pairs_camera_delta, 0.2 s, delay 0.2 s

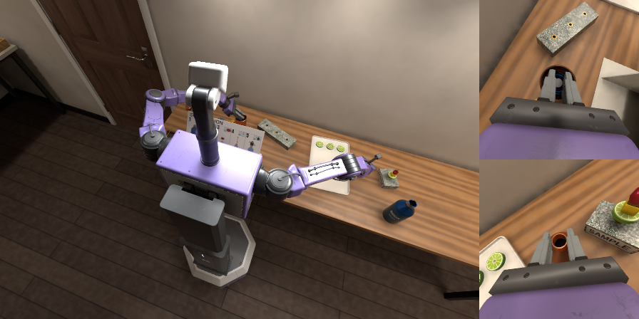R 737 18 1360, 63 -13 76, 62 68 -40, 31. L 10 -259 1431, 68 44 59, -10 85 -52, 18. Base. Camera 1204, 3 -53 -85

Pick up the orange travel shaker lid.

R: position x=+0 y=+0 z=+0 rotation rx=+0.0 ry=+0.0 rz=+0.1 grip=-10 | L: position x=+0 y=+1 z=+1 rotation rx=+0.0 ry=+0.0 rz=+0.0 grip=+12 | base forward=+0 left=+0 turn_left=+0.0
